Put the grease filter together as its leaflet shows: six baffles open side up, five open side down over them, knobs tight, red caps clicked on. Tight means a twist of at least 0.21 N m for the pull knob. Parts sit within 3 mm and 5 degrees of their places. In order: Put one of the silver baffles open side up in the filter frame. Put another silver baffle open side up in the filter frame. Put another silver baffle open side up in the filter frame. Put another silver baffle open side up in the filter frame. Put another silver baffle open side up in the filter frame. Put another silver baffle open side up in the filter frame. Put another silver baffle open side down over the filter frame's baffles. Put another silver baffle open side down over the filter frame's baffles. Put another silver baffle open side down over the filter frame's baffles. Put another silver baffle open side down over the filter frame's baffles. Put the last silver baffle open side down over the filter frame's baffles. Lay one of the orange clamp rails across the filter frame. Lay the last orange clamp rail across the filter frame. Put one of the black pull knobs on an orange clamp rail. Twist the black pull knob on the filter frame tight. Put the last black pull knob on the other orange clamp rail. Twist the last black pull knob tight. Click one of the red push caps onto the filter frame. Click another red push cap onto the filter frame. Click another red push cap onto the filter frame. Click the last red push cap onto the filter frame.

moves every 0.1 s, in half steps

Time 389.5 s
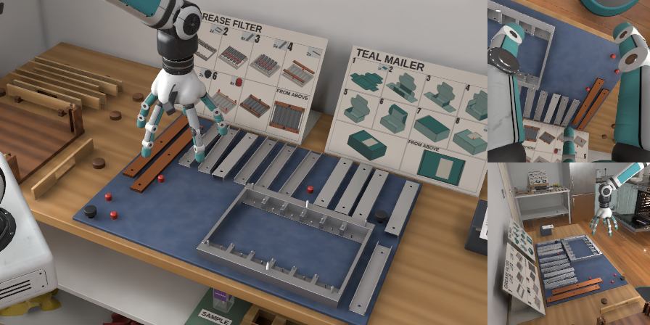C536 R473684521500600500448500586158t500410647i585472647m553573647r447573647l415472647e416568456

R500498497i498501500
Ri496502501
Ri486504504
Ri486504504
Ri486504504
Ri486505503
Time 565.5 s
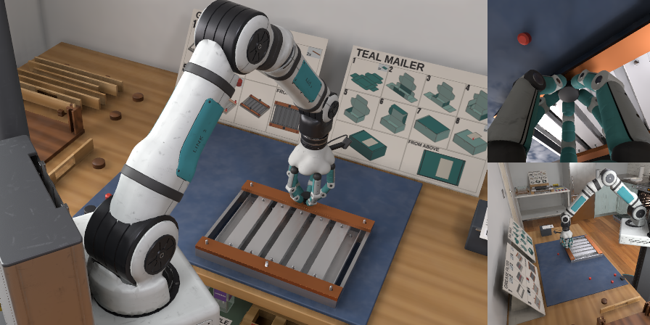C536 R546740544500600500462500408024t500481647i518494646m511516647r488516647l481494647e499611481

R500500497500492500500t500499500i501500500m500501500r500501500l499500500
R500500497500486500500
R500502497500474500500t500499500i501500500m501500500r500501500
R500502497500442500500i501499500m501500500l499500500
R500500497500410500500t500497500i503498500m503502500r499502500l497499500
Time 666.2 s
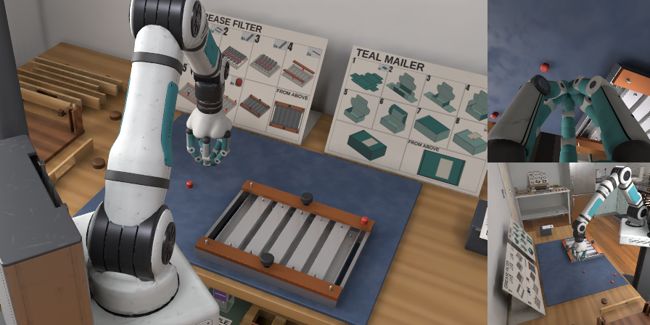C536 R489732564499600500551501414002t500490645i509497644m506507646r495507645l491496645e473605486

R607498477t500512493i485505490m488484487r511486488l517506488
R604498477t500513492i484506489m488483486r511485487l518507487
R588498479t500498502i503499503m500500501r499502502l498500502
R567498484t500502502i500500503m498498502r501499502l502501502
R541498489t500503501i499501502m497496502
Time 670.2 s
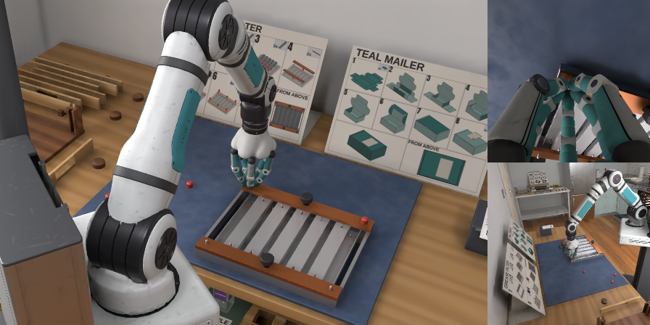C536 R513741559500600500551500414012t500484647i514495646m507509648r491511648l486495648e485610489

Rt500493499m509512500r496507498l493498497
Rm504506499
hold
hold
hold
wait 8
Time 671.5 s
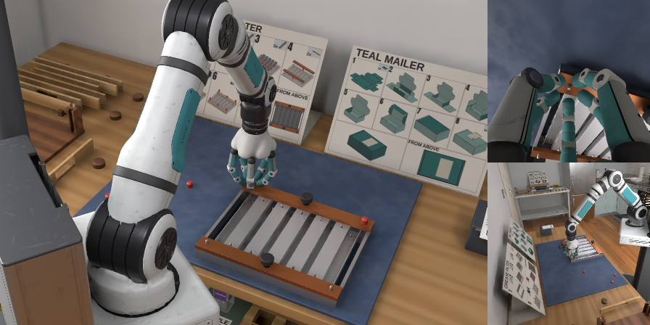C536 R513741559500600500551500414026t500479646i520494646m512517646r488517647l480493646e485610489

R500502497
R500504497
R500504497
hold
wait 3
R500496497
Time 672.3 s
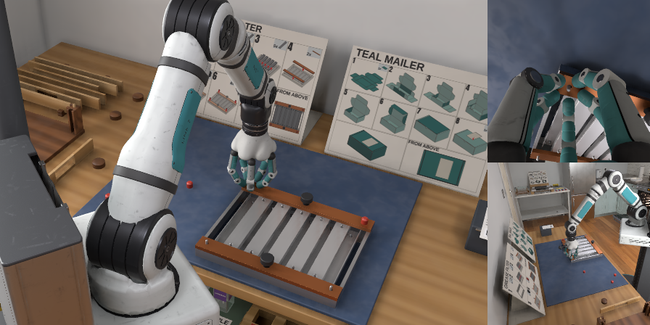C536 R513742559500600500551500414026t500479646i520494646m512517646r488517647l480493646e485610489

hold
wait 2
Rt500503500i497501500m498498500r502497499l503501500
Rt500504500i496501500m497496500r503496499l504501500
Rt500504500r503496500
Rt500504500i496502500m497496500r503497500l504502500
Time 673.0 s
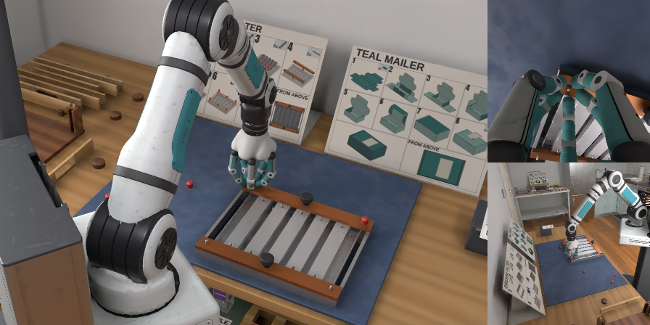C536 R513742559500600500551500414018t500483646i517494646m510514647r490514646l483494646e485610489

Rt500504500i496502500m497496500r503497500l504502500
Rt500504500i496502500m497496500r503496500l504502500
Rt500504500i495501500m497496500r503496500l505501500
Rt500504500i495501500m497495500r503496500l505501500
Rt500504500i495501500m497495500r503495500l505501500
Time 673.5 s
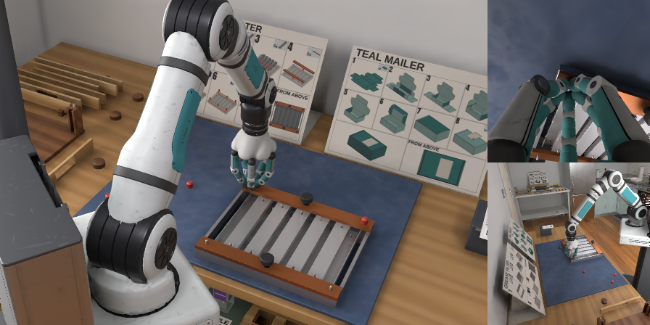C536 R513742559500600500551500414008t500488647i512496647m507510647r493510647l488496647e485610489

Rt500505500i494502499m496494501r504494501l506502499
Rt500506500i492503501m495493501r505493501l508503501
Rt500507499i492503501l508503501
Rt500506496i491503495m493491496r507491496l509503495
Rt500513492i482506488m487482489r512482489l518506487
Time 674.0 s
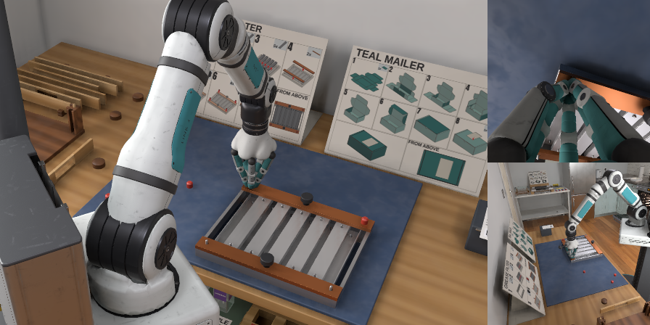C536 R513742559500600500551500414000t500492648i509497651m505507651r495507651l492497651e485610489

Rt500516490i475508481m482476483r518476483l524508481
Rt500516490i473508480m480474479r519474479l526508480
Rt500511494i480506487m485480486r515479486l520506487
R497506497t500506497i486504492m490486491r511485491l514504492
R497510497t500504498i488503494m492488493r509488493l511503494
R497516497
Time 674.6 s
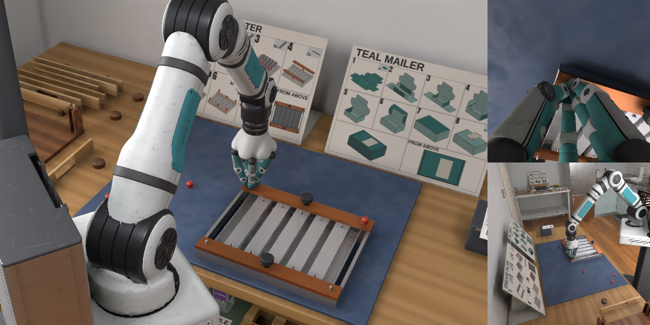C536 R513742559500600500551500414000t500494646i510497650m505506651r494507651l490497650e485610489

R497518497t500505497i486504492l514504492
R497520497m492487493
Rt500506497i484505491m490486492r511486492l514504492
Rt500506497i483504491m490485491r511485491l515505491
Rt500507496i482504490m489484490r512484490l517506490
Rt500508496i481504489m488482489r513483489l519506489
R497516497t500509495i480505488m487481488r514481488l520507488
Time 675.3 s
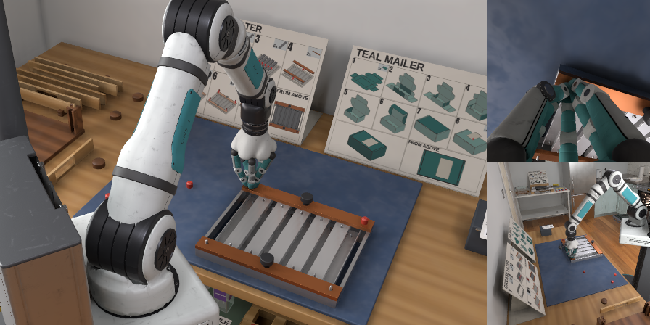C536 R513742559500600500551500414000t500495646i510499650m503507651r495506651l490496650e485611489

R497506497t500510494i478506486m487480486r515480486l521507486
R497500497t500510494i477505486m486479486r516479486l522508486
R497496497t500511493i476505484m485478484r517478484l524508484
R497494497i475506483m484476483r518477483l525508483
Rm484477484
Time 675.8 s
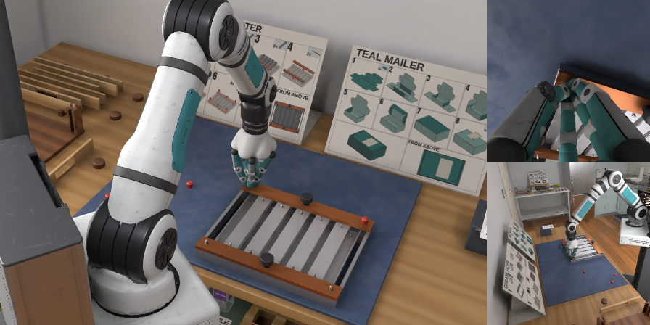C536 R513741559500600500551500414000t500495646i510498650m504506651r494505651l490496650e485610489

Rt500507496i481505489m488483489r514484489l518507489
Rt500504498i486504493m492488493r510489493l513505493
hold
Rt500503498i488503493m493490494r509491494l512505493
Rt500496499i496501495m498498497r503499497l503503495
Rt500488501i506498496m505508497r496509497l494500496
Rt500488500i509497497m507510496r495510496l488498499
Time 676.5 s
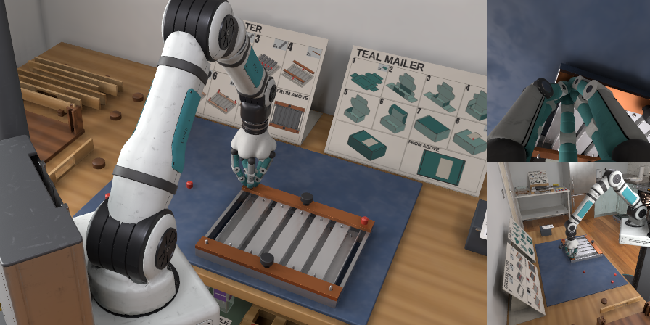C536 R513741559500600500551500414003t500491645i512496649m505507650r493506650l487494649e485610489

Rt500488501i508498498m509512499r493513499l493499498
Rm505507498r496508498
Rm503504499r498504499
hold
R500498497
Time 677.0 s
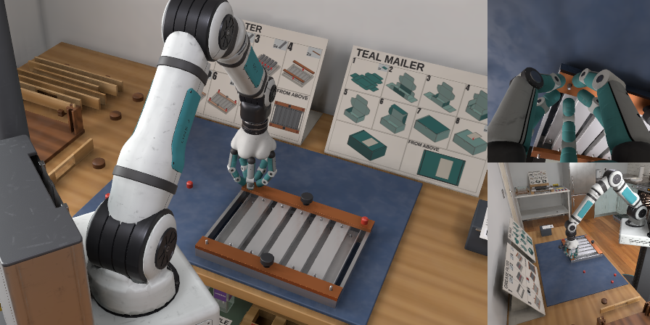C536 R513741559500600500551500414026t500479646i520494647m512517646r488517646l481494647e485610489

hold
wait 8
R500502497
R500506497
hold
hold
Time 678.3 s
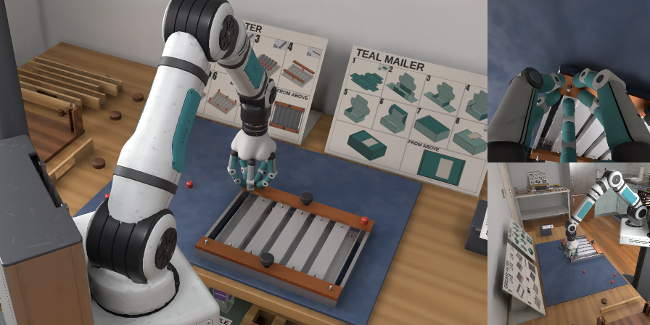C536 R513742559500600500551500414026t500479646i520494647m513517646r488517646l481494647e485610489

hold
Rt500503500i495501499m498498500r502498500l504501499
Rt500505500i494501499m498497500r503496500l505502499
Rm498497500l505502500
Rt500505500i495501500m497496500r503496500l504501500
Rt500505500i496502500r503496500l504501500
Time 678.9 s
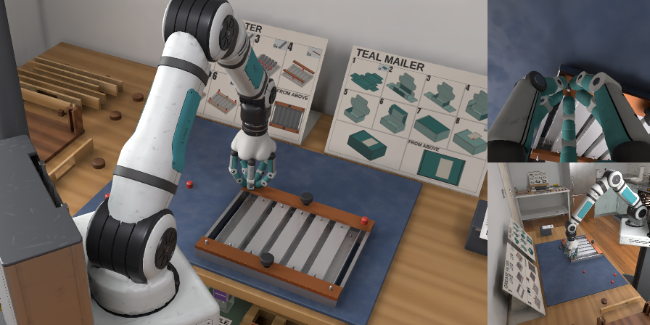C536 R513742559500600500551500414017t500484646i515495646m510514646r491513647l485495647e485610489

Rt500505500i496502500m497496500r503496500l505502500
Rt500505500i495502500m497496500r503496500
Rt500505500i495501500m497496500r503496500l505502500
Rt500505500i495501500m497496500r503495500l506502500
Rt500506500i493502502m496495500r504494501l507502501
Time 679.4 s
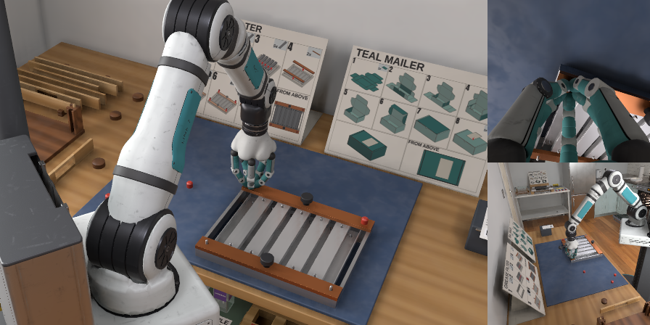C536 R513742559500600500551500414007t500490648i510497648m508510648r494510648l489497648e485610489

Rt500502499i493502501m496494499r505493501l508502501
Ri498501498m494492501
Rt500509495i488505492m493490493r508488492l513504492
Rt500515491i479508485m488484485r513482484l521507484
Rt500520488i472510480m484479477r517477478l527510478
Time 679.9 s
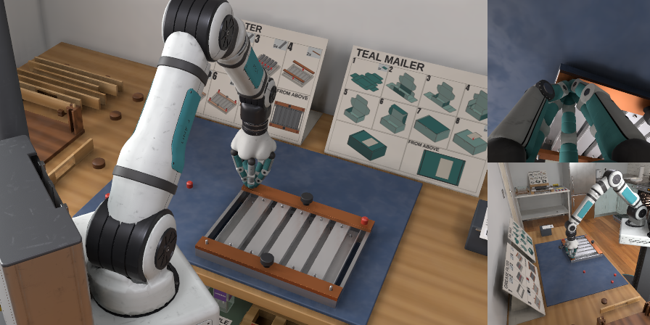C536 R513742559500600500551500414000t500493647i508498649m505506648r496506650l493497650e485610489

Rt500515490i475508483m488483483r515480482l525508481
Rt500510494i481506488m492489491r511486488l518506488
R500506497t500505497i487503493m496494495r507491493l512504492
R498510496t500505498i488503493m496494496r507491493l512504493
R498514496
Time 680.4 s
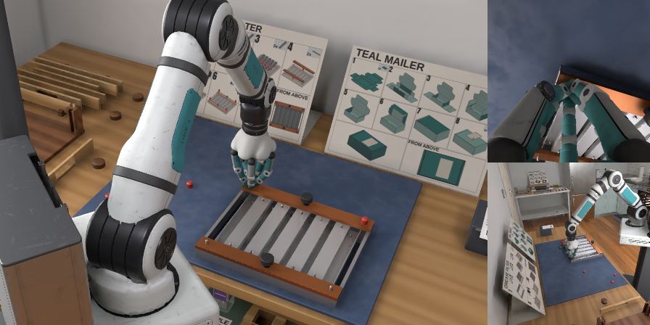C536 R513742559500600500551500414000t500495646i508498649m504506646r496507649l491497649e485610489

R500520494
R500522494
hold
hold
R500512494
R500504494
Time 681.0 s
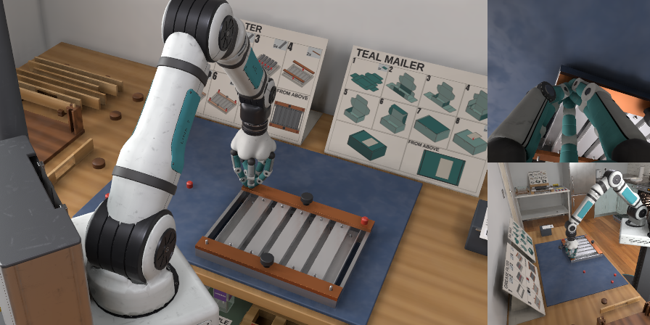C536 R513742559500600500551500414000t500495646i510498650m504507646r495508649l490498650e485611489

R500498494i486503493
R500496494
R500496494
hold
Rt500505497
R500498497i484505492m495493495r508488493l515504492
Rt500506497
Rt500501498i490503494m498497497r505493495l510503494
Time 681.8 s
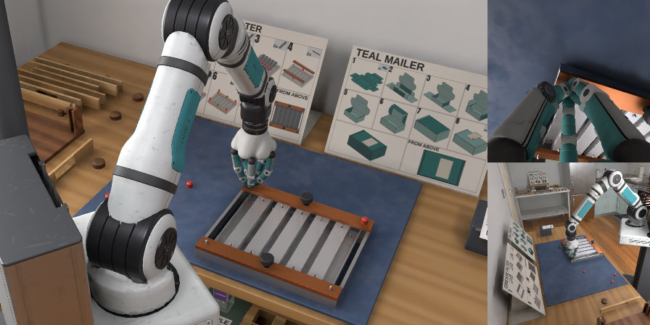C536 R513741559500600500551500414000t500494646i510497651m505506646r494508650l490497650e485610489

Rt500491501i504498498m503505500r498502497l499499496
Rt500486500i509497496m507510500r492511499l491497496
Rt500485502i510497497m507510501l491497497
Rt500490501i507498498r496507499
hold
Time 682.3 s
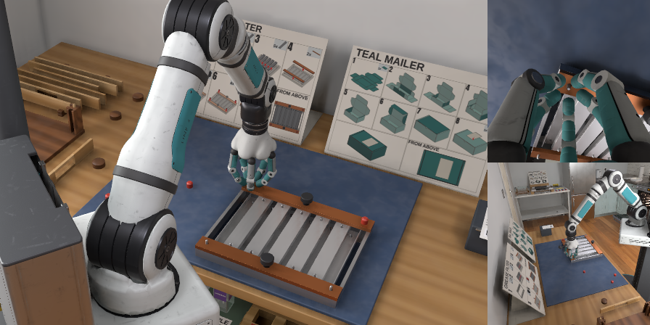C536 R513742559500600500551500414025t500479647i519494647m512516646r488517648l481494647e485610489

hold
Ri501500500
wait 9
R500500497
R500504497
hold
hold
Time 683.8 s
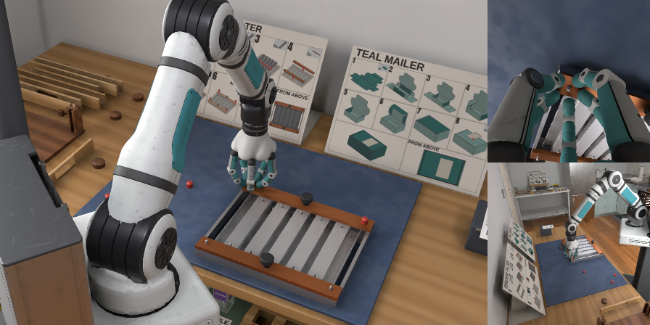C536 R513742559500600500551500414026t500479647i520493647m512517647r488517647l480493647e485610489

hold
Rt500504500i497501500m498497500r502497500l504501500
Rt500506500i495502500m497496500r503495500l505502500
Rl505502500
Rt500506500i495502500m497496500r503495500l506502500
Rt500506500i495502500m497496500r503495500l506502500
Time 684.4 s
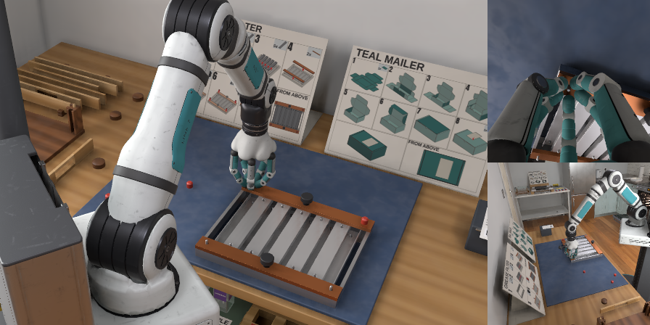C536 R513742559500600500551500414014t500486647i515495647m509512647r491512647l486495647e485610489

Rt500506500i495502500m497496500r503495500l506502500
Rt500506499i494502499m497495499r504495499l506502499
Rt500507499i494502499m496495499r504494499l507502500
Rt500505499i493502500m496495499r505493501l508503501
Rt500502499i492502501m495494501l508502500
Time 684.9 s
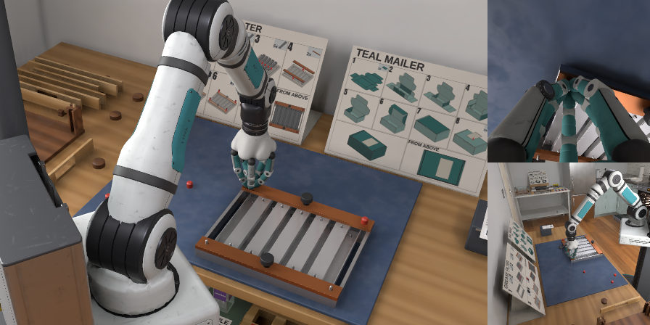C536 R513742559500600500551500414005t500491648i511497649m507509648r494509651l491497651e485610489

Rt500504498i491502500m495493501r505493499l508502499
Rt500509495i489503492m493491492r507489491l513505491
hold
Ri490504490m495493491r507490491l513505490
Ri491503493m496496495r506491493
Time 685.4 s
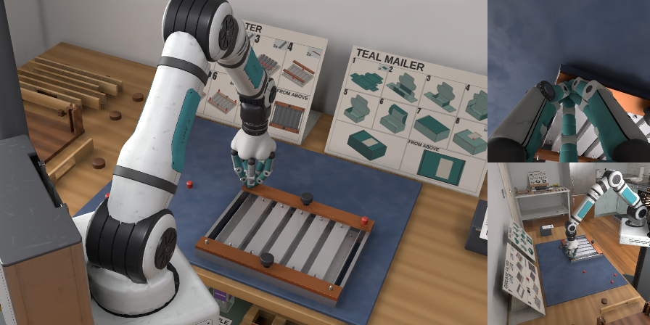C536 R513742559500600500551500414000t500494646i509497648m504506646r496507649l492497649e485610489

R500504497m496495496l512504493
R500508497l512504493
R498514496
R500518494
R500522494
hold
